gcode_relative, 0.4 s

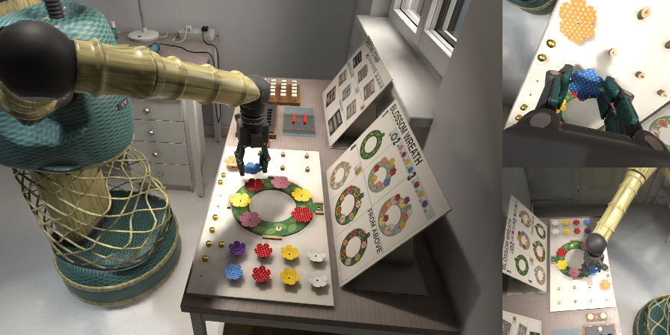R 682 -149 74, -1 0 -100, 90 44 -1, 55. Camera 856 -939 694, -17 77 -61, 98 22 0

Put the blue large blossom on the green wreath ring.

G91 G1 X49.9 Y-80.4 Z0.1 A0.1 B0.1 C3.4 S52.7
